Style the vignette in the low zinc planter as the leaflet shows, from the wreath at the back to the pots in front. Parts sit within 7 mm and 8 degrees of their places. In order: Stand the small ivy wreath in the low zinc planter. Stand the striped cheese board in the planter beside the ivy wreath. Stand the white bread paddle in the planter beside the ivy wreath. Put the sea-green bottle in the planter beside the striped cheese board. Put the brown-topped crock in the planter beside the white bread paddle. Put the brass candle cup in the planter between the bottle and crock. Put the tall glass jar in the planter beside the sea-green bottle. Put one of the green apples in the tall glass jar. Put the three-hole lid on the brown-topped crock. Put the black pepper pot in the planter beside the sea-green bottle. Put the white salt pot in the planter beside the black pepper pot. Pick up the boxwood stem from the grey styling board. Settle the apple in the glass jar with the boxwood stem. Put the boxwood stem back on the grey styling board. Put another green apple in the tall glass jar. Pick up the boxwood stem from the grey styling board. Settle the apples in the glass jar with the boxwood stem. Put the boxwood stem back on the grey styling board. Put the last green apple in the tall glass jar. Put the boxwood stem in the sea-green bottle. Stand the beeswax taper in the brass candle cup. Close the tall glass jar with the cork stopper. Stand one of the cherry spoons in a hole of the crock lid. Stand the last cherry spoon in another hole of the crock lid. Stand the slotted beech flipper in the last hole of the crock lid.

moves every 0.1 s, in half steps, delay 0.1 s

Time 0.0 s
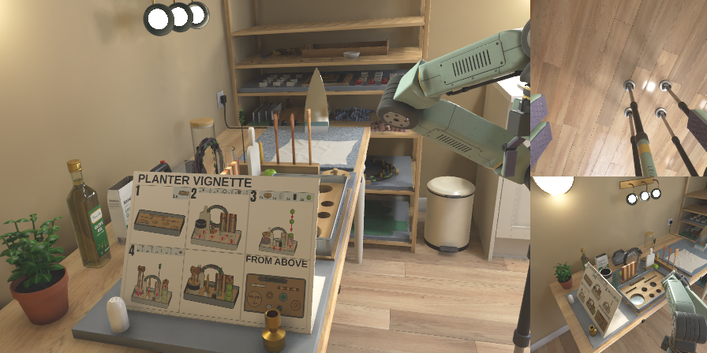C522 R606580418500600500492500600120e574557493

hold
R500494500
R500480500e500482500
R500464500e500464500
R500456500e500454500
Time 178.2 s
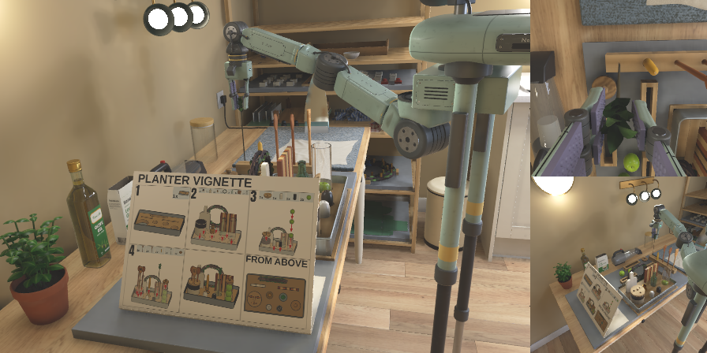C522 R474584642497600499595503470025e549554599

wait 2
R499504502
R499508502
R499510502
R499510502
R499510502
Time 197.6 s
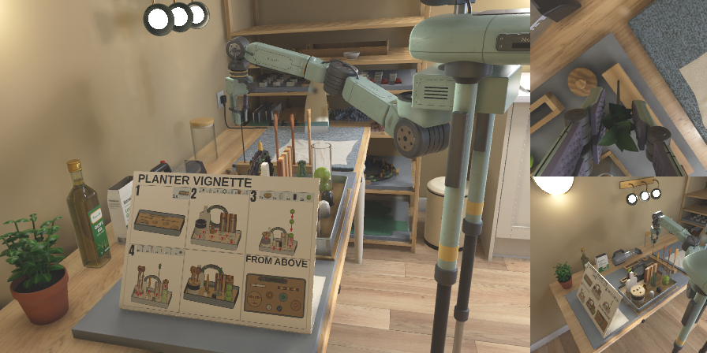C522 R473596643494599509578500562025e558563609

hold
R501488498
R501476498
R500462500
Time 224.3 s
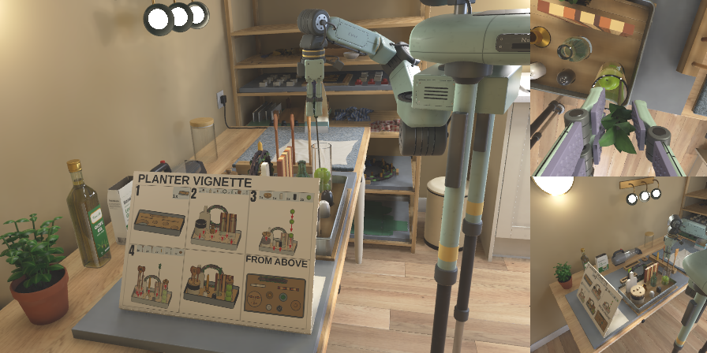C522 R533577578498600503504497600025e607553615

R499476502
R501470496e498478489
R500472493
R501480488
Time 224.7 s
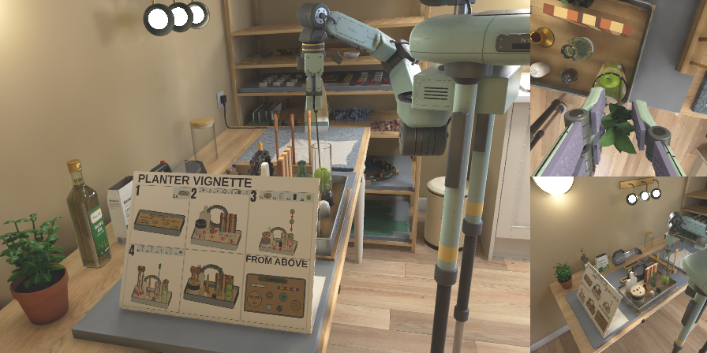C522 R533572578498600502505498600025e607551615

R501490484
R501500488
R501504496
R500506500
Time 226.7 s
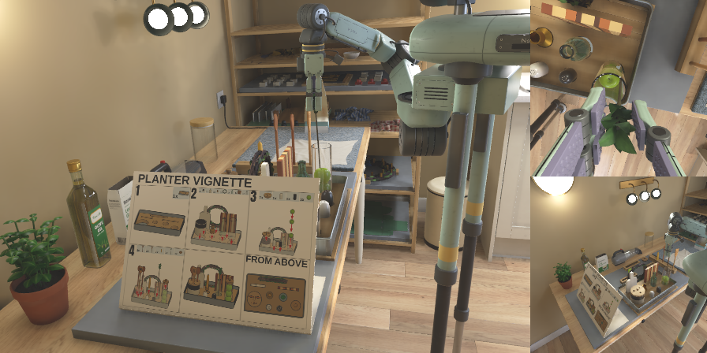C522 R533574578498600502505498600025e607551615

R500514500
hold
hold
hold
R501488498
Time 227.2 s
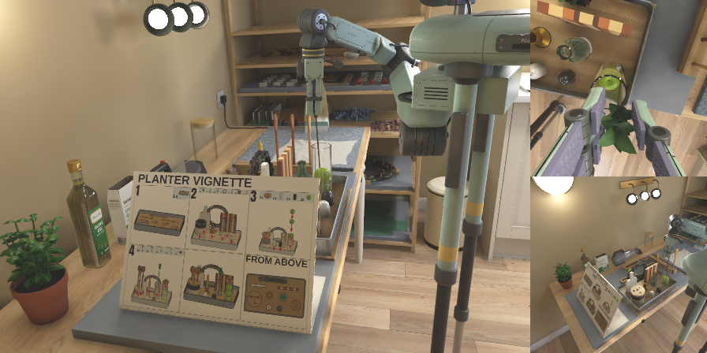C522 R533577578498600502505498600025e607553616

R501476498e503482492
R502466497
R505460496499502502500
R510460499497506505500
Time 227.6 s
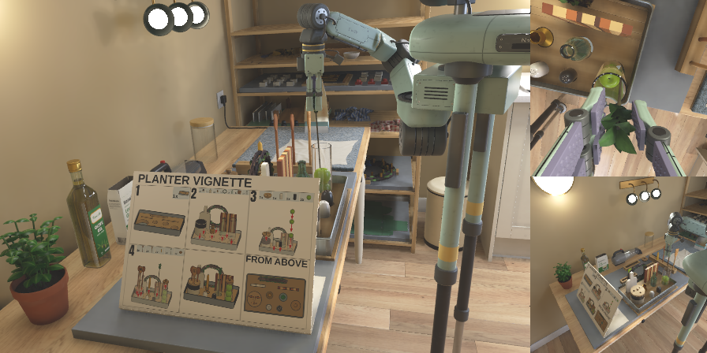C522 R533572578498600502505498600025e607550614

R516464505493510510500
R520466506491512513500
R520464506491514513500
R517464504491514511500
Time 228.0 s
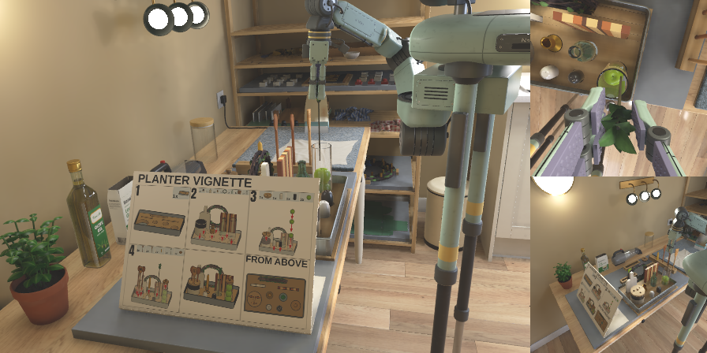C522 R536564579491600498511503599025e612550614

R516466505492516509500e530494491
R516464505492518509500e529490488
R514462504492520509500e527490489
R511464505493520507500e522490488
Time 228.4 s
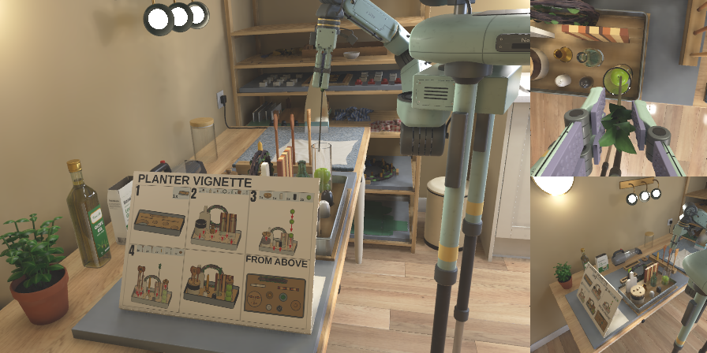C522 R540557580483598494522510597025e618549612

R509470504494516506500e518492490
R507474504495512504500e512492493
R499480509496506502500e503492495
R482488519497504501500
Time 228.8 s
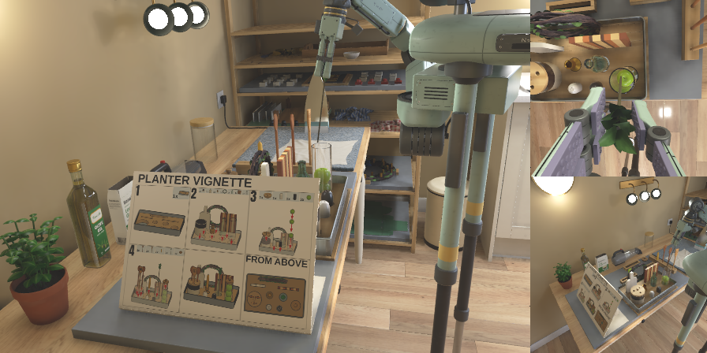C522 R542550581477597491533516593025e622547610

R465498532500504500500
R446510548502510497500
R432518563505514496500
R425526570505518496500e455490504
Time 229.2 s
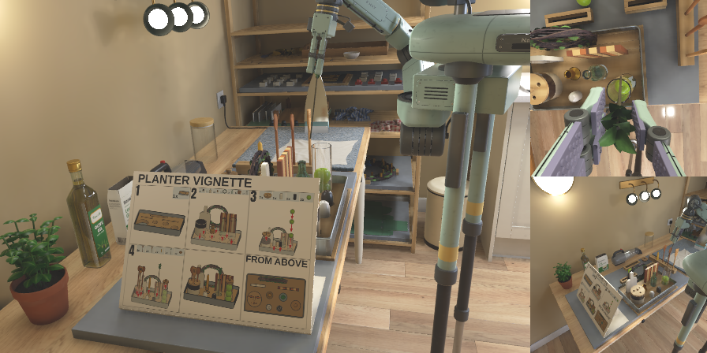C522 R535549587478597491537517591025e617546610

R421530572505520496500e454490501
R421532572505520496500e448492502
R422534571505518496500e443496503
R421536572505520496500e438500502
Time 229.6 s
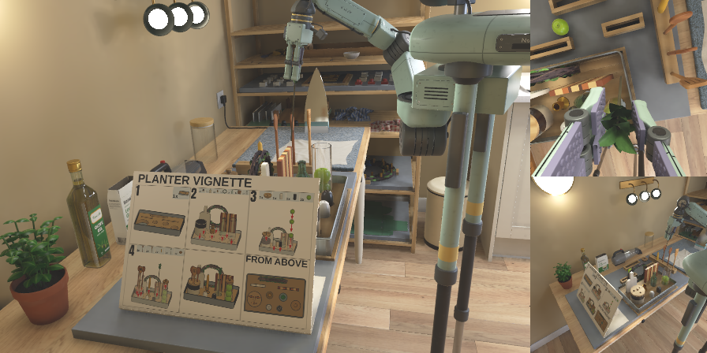C522 R519555602481598496550513586025e606544611

R424538572504520498500e437504501
R424542572503520495500e431506500
R424544572503520495500
R424544567505520496500
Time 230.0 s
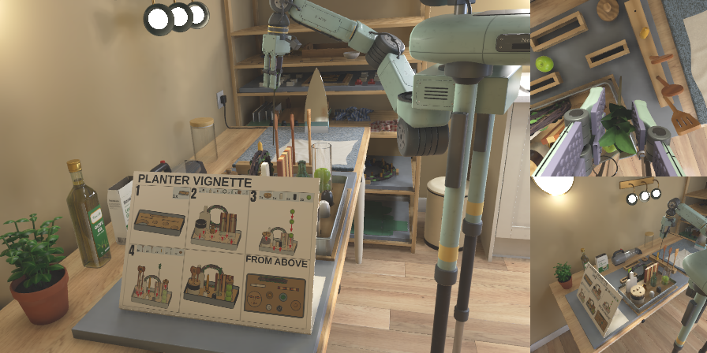C522 R503563617485599500562509578025e591544611

R426546569505520496500
R426546569503518495500
R428544565502518497500
R435544558504516498500
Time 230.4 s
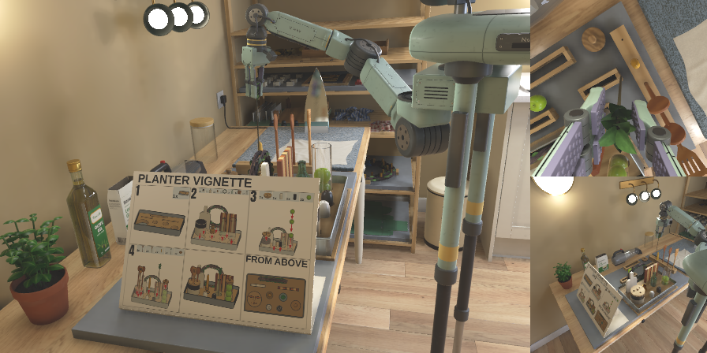C522 R487572631490599503572505569025e573548609

R447540547504512498500
R460538538
R470534528
R483526515
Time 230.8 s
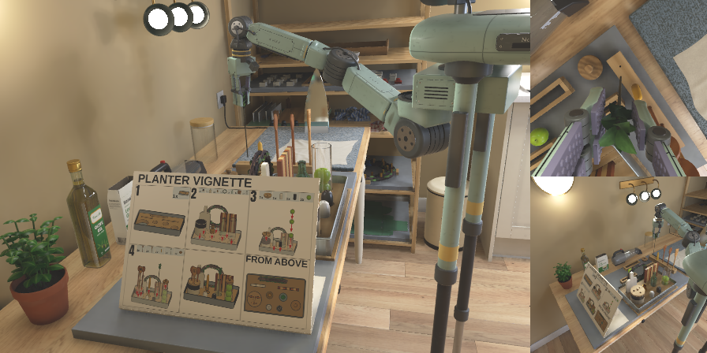C522 R476581642493600504578503562025e556553603

R491516506
R496508502
hold
hold
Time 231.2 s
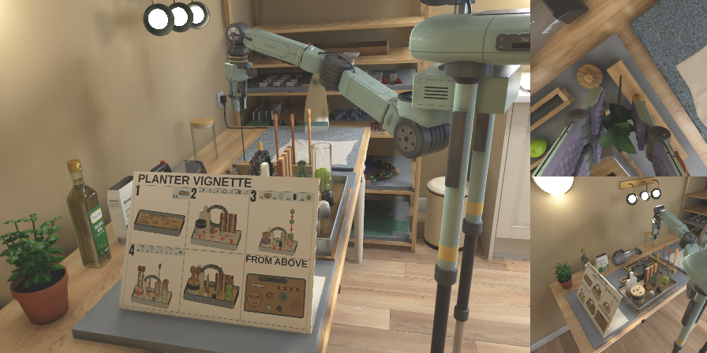C522 R473585644492600505578503562025e554555603

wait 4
R500504500
R502506501
R502510501
R500510500
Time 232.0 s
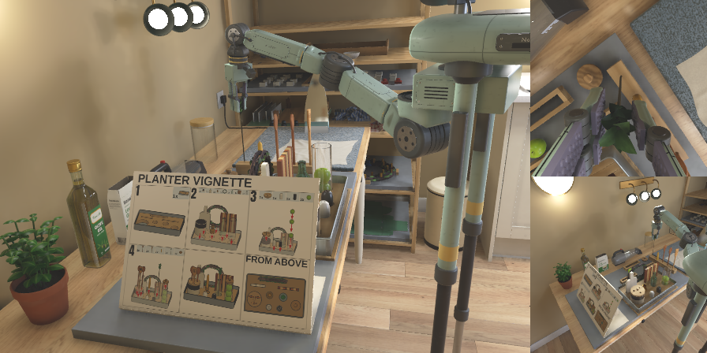C522 R473585644492600505578503562025e554555603

R500510500
R500508500
hold
hold
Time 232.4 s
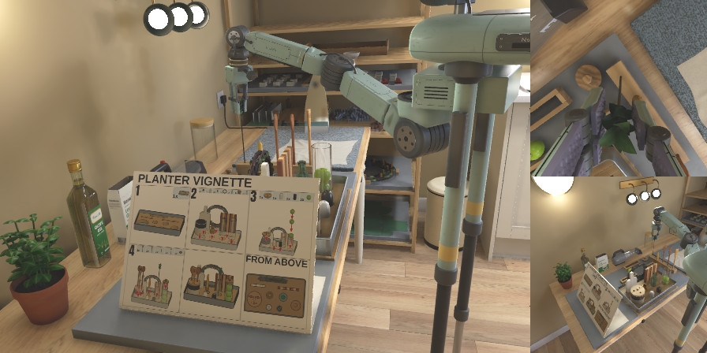C522 R473587644492600505578503562025e555556604

hold
R500508500
R500514500
R500524500
R500528500
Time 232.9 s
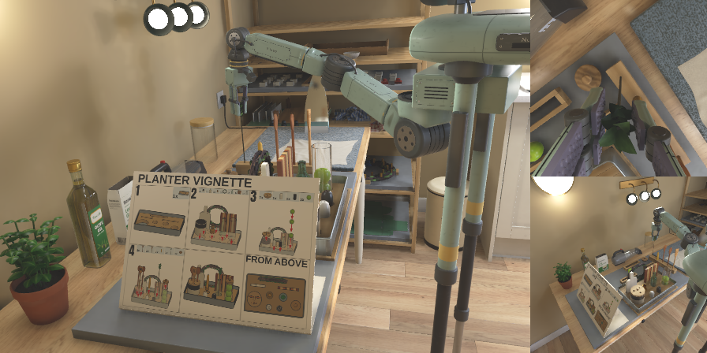C522 R473589644492600505578503562025e556557605

R500530500
R502528501
R500520500
R500512500
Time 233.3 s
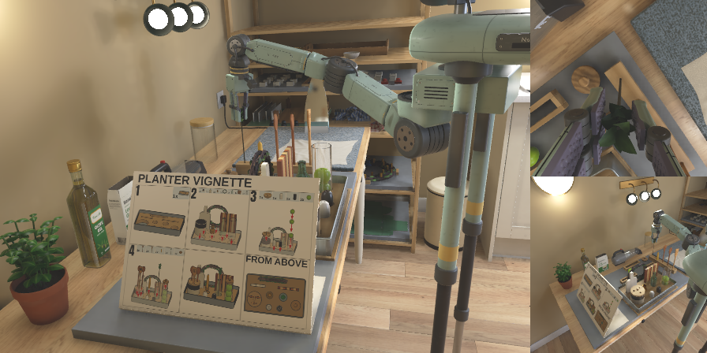C522 R473595644492600505578503562025e558560608

R500506500
hold
hold
R500502500500502500525
hold
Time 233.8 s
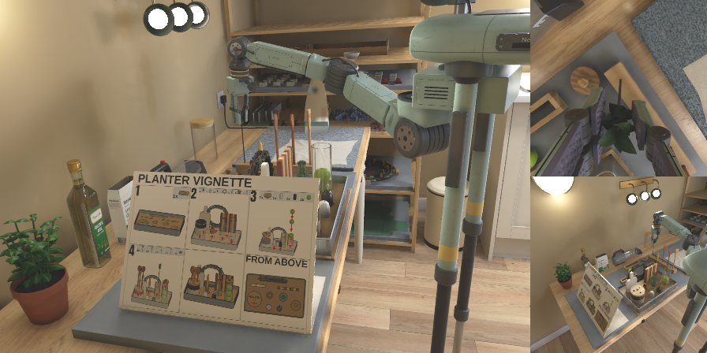C522 R473596644492600505578503562025e559560608

hold
hold
hold
hold
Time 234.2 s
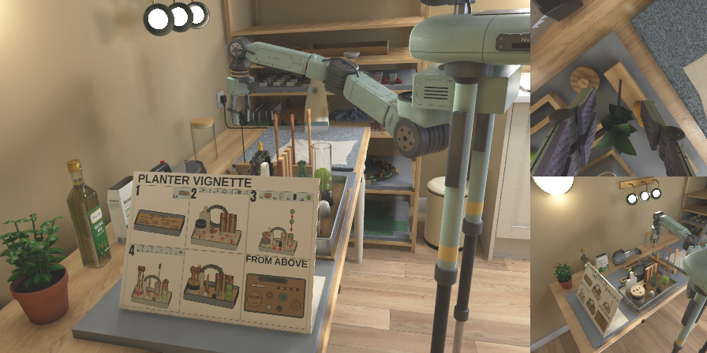C522 R473597644492600505579503562047e559560608

hold
hold
R500490500
R500476500
R500452500
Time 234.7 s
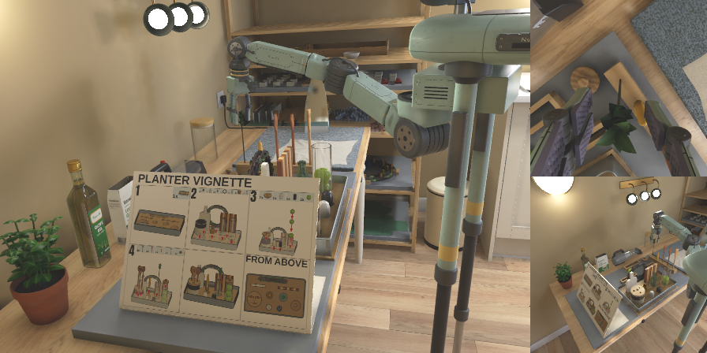C522 R473595644492600505579503562050e559560608

R500434500
R498430499
R499438497500498500522
R498454489
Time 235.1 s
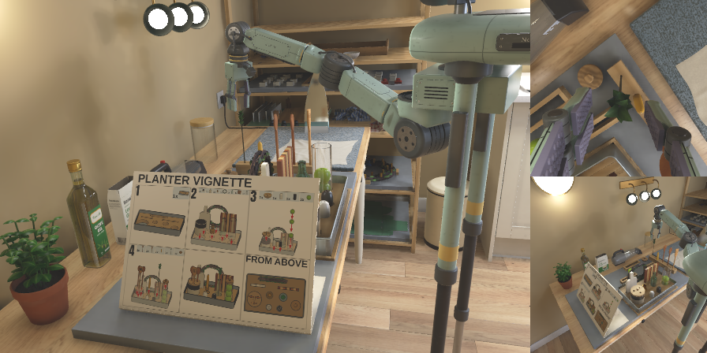C522 R473582644492600505579503562050e554555603

R494472479501500498500
R492494461
R488514442499498497500
R486534424
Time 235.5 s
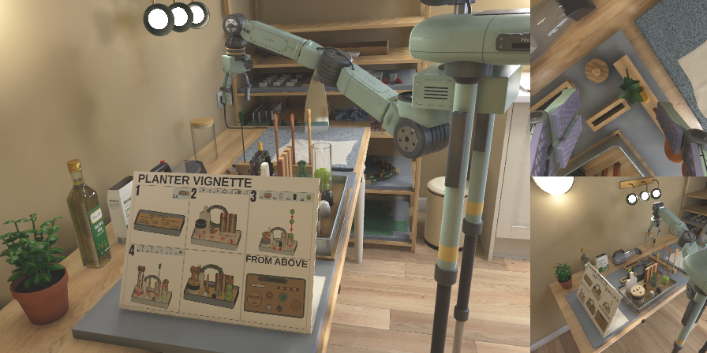C522 R472578638493600505578502562072e552552600

R482546414497496498500
R482556407497496498500
R482558407497496498500
R484558408497496498500
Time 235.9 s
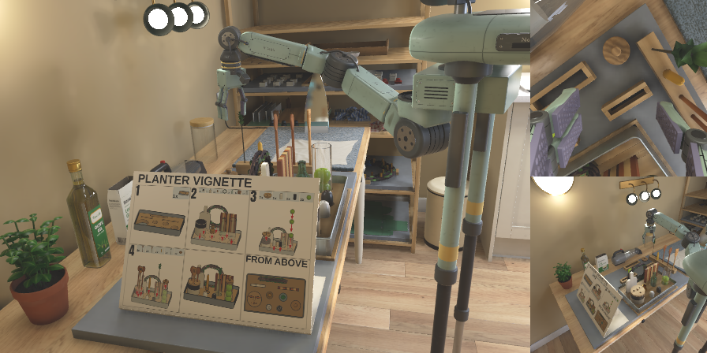C522 R469588619494600504577502564072e557554605

R482558407495496497500
R482558407496496495500
R482558407
R482558407497496498500
